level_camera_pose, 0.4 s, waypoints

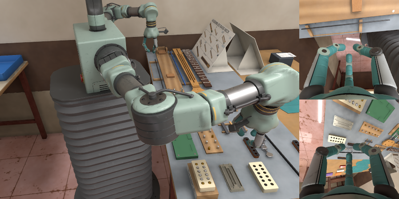R 289 471 514, 5 95 32, 6 -32 94, 24, tips 0 -20 147, 17 10 147, -17 10 147. L 4 521 1375, 2 100 2, 50 0 -87, 23, tips 0 20 147, 17 -10 146, -17 -10 146. Base. Camera 709, -1 55 84, 100 2 0
R572618378505595532506468594024t500500500i500500500m500500500 L501630594502600502550500413023t500500500i500500500m500500500 B500500500

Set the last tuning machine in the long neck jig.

R582645388497590543506457590024
